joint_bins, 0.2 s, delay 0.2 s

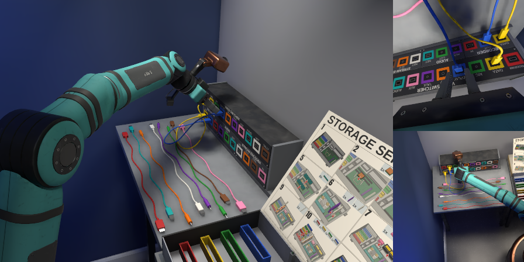R joints 4 19 78 -40 57 64, 942 -179 152, 42 -56 -71, 80 60 0, 29. Camera -97 -401 641, 85 23 -48, 27 -96 2

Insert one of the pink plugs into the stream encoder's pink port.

128 125 132 122 140 145 67
